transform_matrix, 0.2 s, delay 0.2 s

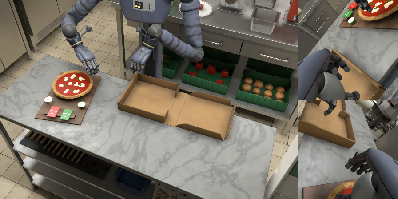R 448 -210 116, 5 11 -99, 56 82 12, 56, tips 15 12 124, 21 83 126, 4 83 125, -12 83 122, -28 86 109. L 403 34 118, 0 0 -100, -84 55 0, 29, tips 15 -16 124, 15 -78 125, 6 -43 74, -10 -40 66, -21 -39 60. Base. Camera 1566 334 1149, -68 -14 -72, -21 98 1
right matrix: -0.829 0.556 0.054 0.448 0.558 0.823 0.108 -0.210 0.015 0.120 -0.993 0.116; gripper: 0.056; thumb: 0.015 0.012 0.124; index: 0.021 0.083 0.126; middle: 0.004 0.083 0.125; ring: -0.012 0.083 0.122; little: -0.028 0.086 0.109
left matrix: -0.549 -0.836 0.004 0.403 -0.836 0.549 0.000 0.034 -0.003 -0.003 -1.000 0.118; gripper: 0.029; thumb: 0.015 -0.016 0.124; index: 0.015 -0.078 0.125; middle: 0.006 -0.043 0.074; ring: -0.010 -0.040 0.066; little: -0.021 -0.039 0.060
base: 0.000 0.000 0.000

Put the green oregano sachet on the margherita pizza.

right matrix: -0.567 0.823 0.048 0.554 0.824 0.564 0.058 -0.226 0.020 0.072 -0.997 0.111; gripper: 0.088; thumb: 0.015 -0.005 0.124; index: 0.021 0.098 0.126; middle: 0.004 0.099 0.125; ring: -0.012 0.098 0.122; little: -0.027 0.099 0.106
left matrix: -0.549 -0.836 0.002 0.403 -0.836 0.549 -0.001 0.033 0.000 -0.003 -1.000 0.118; index: 0.016 -0.077 0.125; ring: -0.010 -0.040 0.067; little: -0.021 -0.039 0.059
